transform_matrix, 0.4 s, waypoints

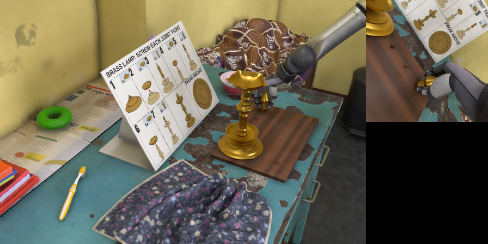R 377 -489 38, 0 0 -100, 91 -41 0, 14, tips 13 24 104, 18 50 105, 4 52 105, -10 45 102. Base. Camera 750 629 734, -8 -83 -55, -100 9 1
matrix: 0.414 0.910 0.000 0.377 0.910 -0.414 0.005 -0.489 0.004 -0.002 -1.000 0.038; gripper: 0.014; thumb: 0.013 0.024 0.104; index: 0.018 0.050 0.105; middle: 0.004 0.052 0.105; ring: -0.010 0.045 0.102
base: 0.000 0.000 0.000

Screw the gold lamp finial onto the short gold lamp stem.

matrix: 0.414 0.910 0.001 0.378 0.910 -0.414 0.005 -0.490 0.005 -0.001 -1.000 0.054; gripper: 0.000; thumb: 0.014 0.037 0.101; index: 0.017 0.042 0.103; middle: 0.004 0.046 0.103
